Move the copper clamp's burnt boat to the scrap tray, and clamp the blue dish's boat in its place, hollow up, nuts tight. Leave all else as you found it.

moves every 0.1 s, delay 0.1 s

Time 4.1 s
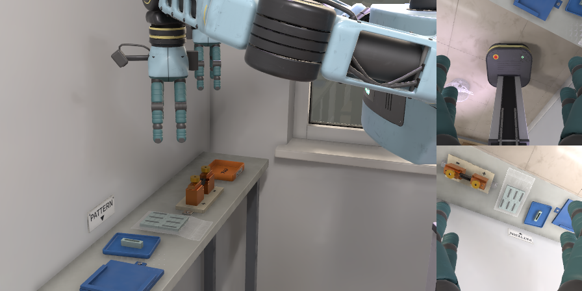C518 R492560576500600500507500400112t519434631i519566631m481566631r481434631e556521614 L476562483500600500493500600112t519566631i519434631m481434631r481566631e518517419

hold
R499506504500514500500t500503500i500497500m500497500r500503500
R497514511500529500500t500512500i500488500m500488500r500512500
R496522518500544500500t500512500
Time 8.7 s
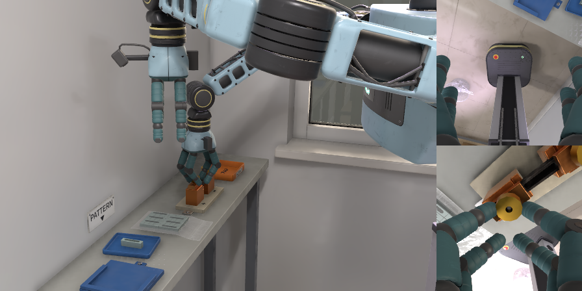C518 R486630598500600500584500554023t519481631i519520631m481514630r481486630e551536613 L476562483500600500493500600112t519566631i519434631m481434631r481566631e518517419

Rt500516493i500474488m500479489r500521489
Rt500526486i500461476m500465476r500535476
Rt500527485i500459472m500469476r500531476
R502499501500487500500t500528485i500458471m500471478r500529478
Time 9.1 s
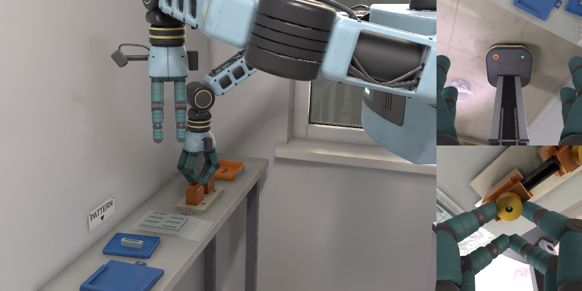C518 R486631598500600500584500554018t518484629i519518630m481505626r481495626e551536613 L476562483500600500493500600112t519566631i519434631m481434631r481566631e518517419

R505498504500463500500t500527486i500458472r500529479
R506498508500440500500
R506498511500425501500
R503499513500420501500
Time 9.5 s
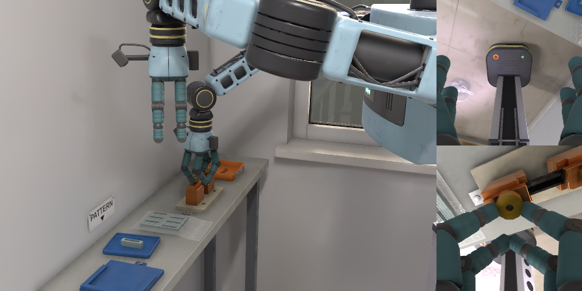C518 R489631600501600500538500592016t518484629i519517630m481505626r481495626e552537614 L476562483500600500493500600112t519566631i519434631m481434631r481566631e518517419

R500498513500418501500e500499501
R497498512500417501500e497499499
R494498511500417501500e495497499
R491498509500417501500
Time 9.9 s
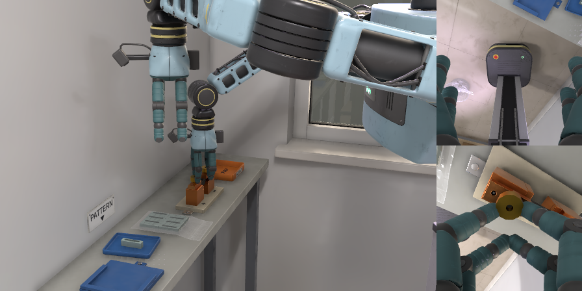C518 R488631605500600500452500588016t518484629i519517630m481505626r481495626e553536614 L476562484500600500493500600112t519566631i519434631m481434631r481566631e518517419

R489498507500417501500
R487498504500417500500
R487498501500417500500
R486498497500417500500
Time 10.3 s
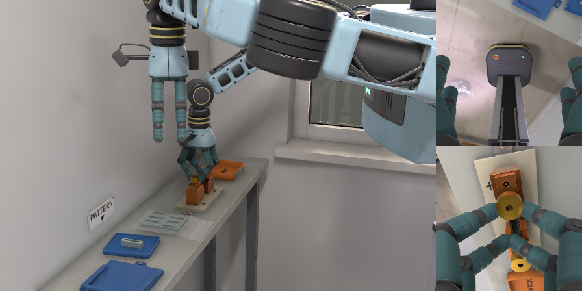C518 R485631607500600500404500529016t518484629i519517630m481505626r481495626e551536613 L476562484500600500493500600112t519566631i519434631m481434631r481566631e518517419

R487498494500416500500e487500494
R488498491500416500500e485500493
R490498488500416500500e485499493
R493498485500417500500
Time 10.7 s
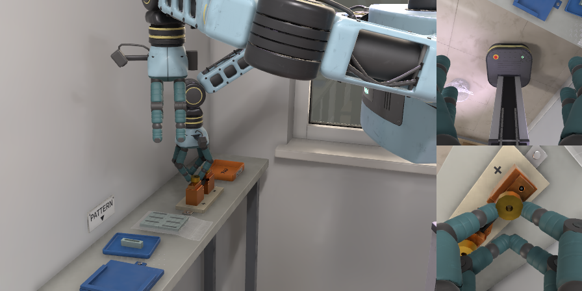C518 R480631607500600500418500442016t518484629i519517630m481505626r481495626e547536612 L476562484500600500493500600112t519566631i519434631m481434631r481566631e518517419

R496498484500417500500
R499498483500417500500
R502498483500417500500
R505498483500417500500e498500499
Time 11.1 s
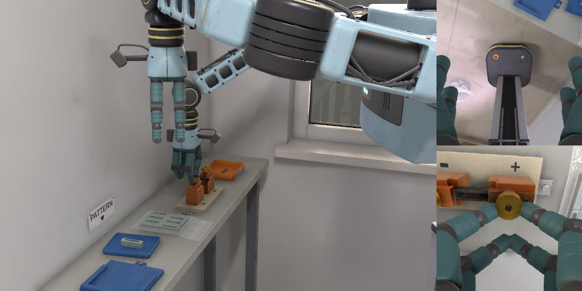C518 R478631602500600500494500400016t518484629i519516630m481505626r481495626e545537611 L476562483500600500493500600112t519566631i519434631m481434631r481566631e518517419

R508498485500418499500e499499499
R511498487500418499500e499498500
R513498490500418499500
R515498493500417500500t501514494i499477489m500484491r500516491
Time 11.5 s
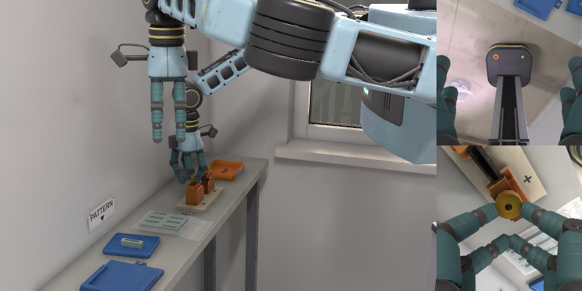C518 R480631597500600500581500442015t518484629i519516630m481505626r481495626e545536611 L476562483500600500493500600112t519566631i519434631m481434631r481566631e518517419

R516498496500417500500t500499500i500501500m500499500r500499500
R512498499500444500500t500498500i500502500m500502500r500498500
R503499501500492500500t500496500i500504500m500504500r500496500
R495499502500537500500t500495500i500505500m500510501r500490501e491500496
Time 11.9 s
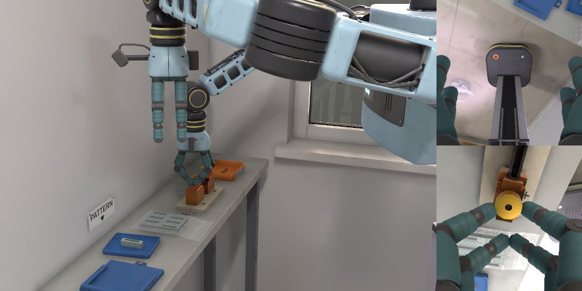C518 R483630597500600500600500492023t518480630i519519630m481508627r481492627e548537612 L476562483500600500493500600112t519566631i519434631m481434631r481566631e518517419

R491500503500565500500t500494501i500506500m500512503r500488503e489499495
R490499505500577500500t500494501i500503500m500512503r500488503e490499495
R492499507500581500500t501499501m500509503r500491503e492500496
R494498510500582500500i500500501e494500497
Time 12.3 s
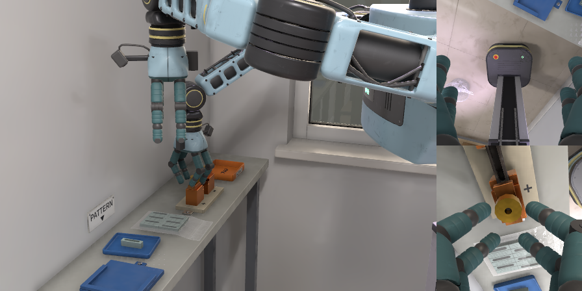C518 R480631599500600500567500426033t518474631i519524630m481520630r481480630e546537611 L476562483500600500493500600112t519566631i519434631m481434631r481566631e518517419

R497499511500582499500m500503501e495500497
R499499513500582499500t500501500m500502500r500498500e496501498
R501499512500582500500e500500500
R504499512500582500500m500501500r500499500e502500501
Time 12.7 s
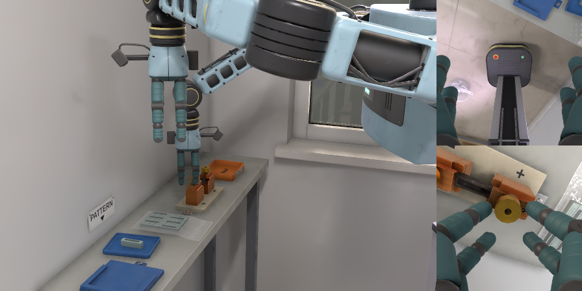C518 R479631603500600500473500404032t519476631i519524631m481524631r481476631e545537611 L476562483500600500493500600112t519566631i519434631m481434631r481566631e518517419

R507499510501581500500
R510499509500581500500
R512499507500581500500
R513498504500582500500
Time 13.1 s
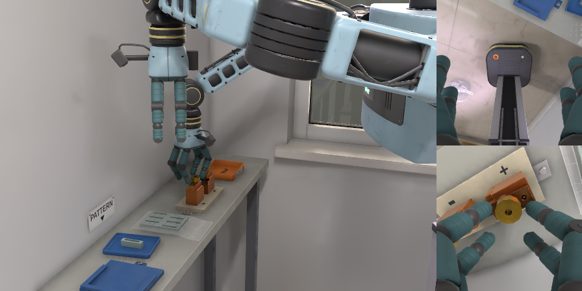C518 R482630606500600500408500460032t519476631i519524631m481524631r481476631e548537612 L476562483500600500493500600112t519566631i519434631m481434631r481566631e518517419

R514499502500582500500
R514499499500582500500e507499504
R514499496500582500500e508496504
R512498493500582500500
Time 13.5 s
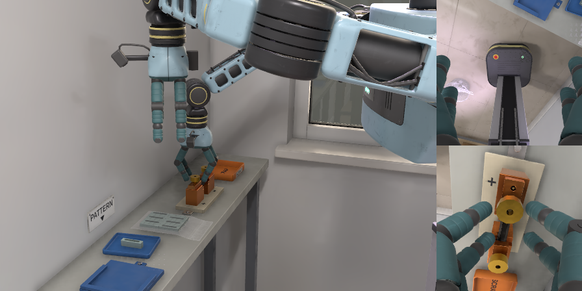C518 R486630606500600500412500547032t519476631i519524631m481524631r481476631e551536613 L476562483500600500493500600112t519566631i519434631m481434631r481566631e518517419

R511499490500582500500
R509499488500582500500
R507499487500582500500
R504499487500582500500
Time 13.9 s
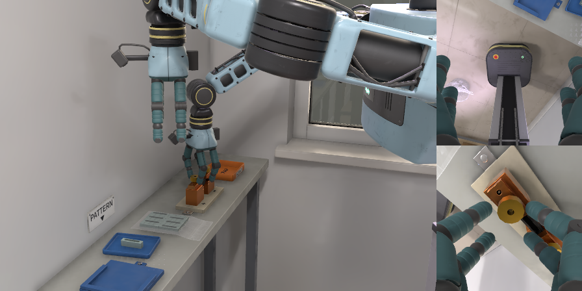C518 R488631603500600500470500595032t519476631i519524631m481524631r481476631e553536614 L476562483500600500493500600112t519566631i519434631m481434631r481566631e518517419

R501499486500582500500
R498499487500582500500t500505500i500494499m500491500r500505500e491500497
R495499487500582500500e489498496
R494499490500569500500t500505500i500494500m500496500r500505500
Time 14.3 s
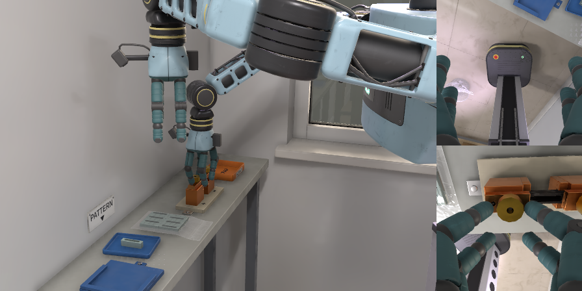C518 R487630599500600500565500576024t519480631i519520631m481517631r481480631e552536614 L476562483500600500493500600112t519566631i519434631m481434631r481566631e518517419

R496499493500545500500t500505500i500498500m500496500r500505500
Rt500505500i500501500r500505500
Rt500505498i500490497m500492497r500508497
Rt500516492i500472487m500476488r500523488
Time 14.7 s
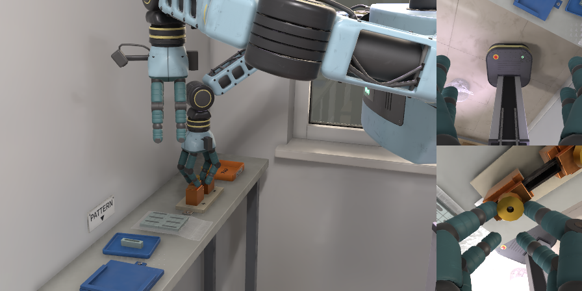C518 R486630598500600500583500555022t519483631i519521631m481514630r481485630e550536613 L476562483500600500493500600112t519566631i519434631m481434631r481566631e518517419

Rt500520490i500466482m500472484r500527484
R502498501500496500500t500514494i500476489m500487493r500513493
R504498503500475501500
R506498506500451501500t500515494i500474488m500488493r500512494
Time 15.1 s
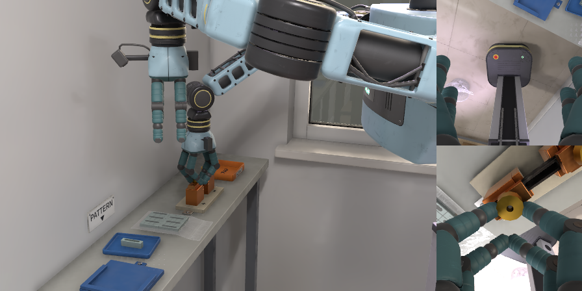C518 R486631598501600499580500560018t518484630i519518631m481505626r481494626e551536613 L476562483500600500493500600112t519566631i519434631m481434631r481566631e518517419

R507498510500431501500t500517493i500472487m500485492r500515493
R505498512500422501500t500518492i500470485m500483490r500517491
R503498513500418501500t500520491i500468483m500481489r500519489
R499498513500418501500m500482489e500498501
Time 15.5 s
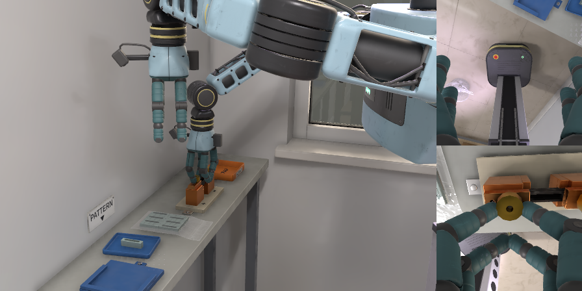C518 R489631601500600499516500599018t518484630i519518631m481504627r481494627e553537614 L476562483500600500493500600112t519566631i519434631m481434631r481566631e518517419

R496498512500417501500t501519491r500518489e497498499
R493498511500417501500i500469484e495497498
R491498509500417501500
R489498506500417501500
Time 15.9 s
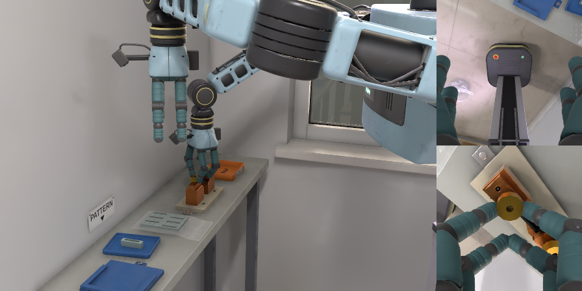C518 R488631606500600499433501574018t519484630i519518631m481504627r481494627e553536614 L476562484500600500493500600112t519566631i519434631m481434631r481566631e518517419

R487498503500417501500
R487497500500417501500
R487497497500417500500e486500494
R487497493500417500500e485499493
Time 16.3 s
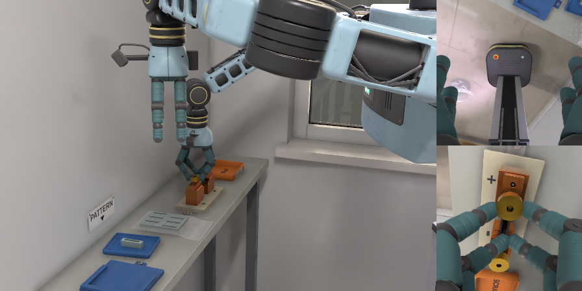C518 R483631608500600500400500495018t519484630i519518631m481504627r481494627e550537613 L476562484500600500493500600112t519566631i519434631m481434631r481566631e518517419

R489497490500417500500t500518492i500470484m500483490r500517490e485499493
R491497488500417501500e487500494
R494497486500417501500
R497498484500417500500
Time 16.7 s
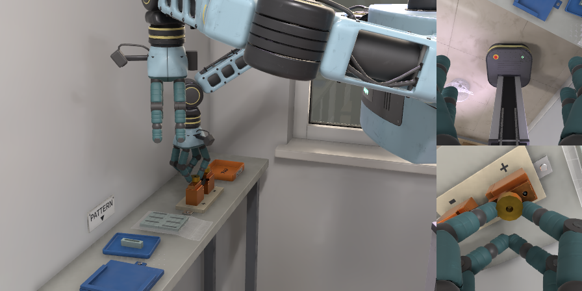C518 R479631605500600500451500413018t518483630i519518630m481504627r481494627e546536611 L476562483500600500493500600112t519566631i519434631m481434631r481566631e518517419

R500498484500417500500
R503498484500417499500
R506497485500417500500e497499499
R509497486500417500500
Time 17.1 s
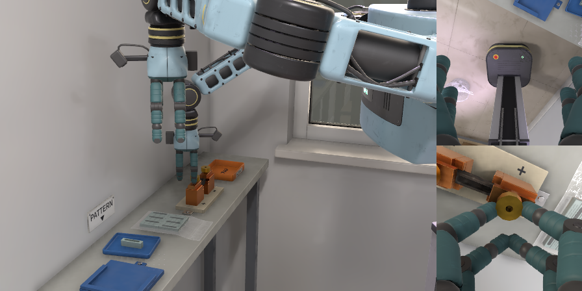C518 R478630600500600500538500407018t518483630i519517630m481504627r481494627e545537611 L476562483500600500493500600112t519566631i519434631m481434631r481566631e518517419

R512497488500417500500
R514498491500417500500t500514494i500477490m500487493r500513493
R516498494500417500500t500505498i500492497m500495498r500505498
R515498497501425500500t500499500i500501500m500501500r500499500
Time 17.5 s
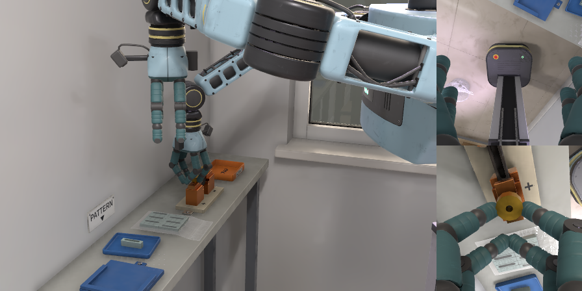C518 R481630597500600500592500461019t518483630i519518631m481505627r481494627e547537612 L476562483500600500493500600112t519566631i519434631m481434631r481566631e518517419

R508498500501467500500t500497500i500503500m500503500r500497500e501498501
R499498501501515500500t500496500i500505500m500505500r500495500
R492498502500554500500t500495500i500506500m500512502r500489502
R490499504500573499500t500495500i500503500m500514503r500488503
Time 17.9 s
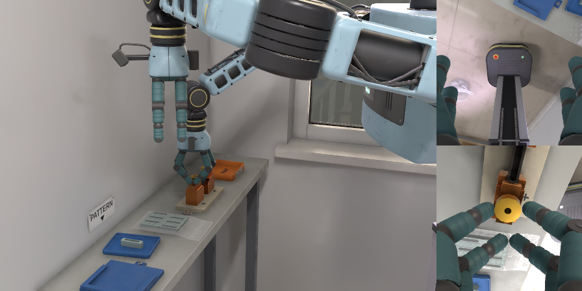C518 R482630598500600500596500471029t518477630i519523631m481511628r481488628e548536612 L476562483500600500493500600112t519566631i519434631m481434631r481566631e518517419

R491499506500579500500t500498500m500512503r500489503
R493499508500581500500m500508502e491500496
R495499511500582500500r500496501e494499497
R497499512500582500500t500501501e494499497
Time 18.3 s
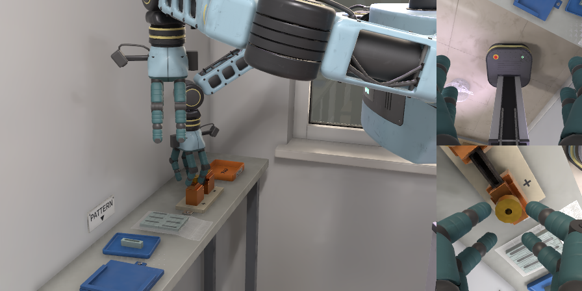C518 R479630600500600500539500408032t518475630i519524631m481522631r481478631e545537611 L476562483500600500493500600112t519566631i519434631m481434631r481566631e518517419

R500499513500582500500e498500499
R503499512500582500500m500501500e502500501
R506499511500582500500r500499500e504500502
R508498510500582500500e506500503
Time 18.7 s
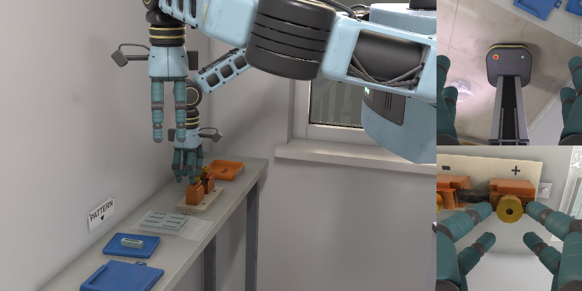C518 R479630604500600500453500412032t518476631i519524631m481524631r481477631e546537611 L476562483500600500493500600112t519566631i519434631m481434631r481566631e518517419

R511499508500582500500e508500504
R513499505500582500500e507500504
R514499503500582500500
R514499500500582500500
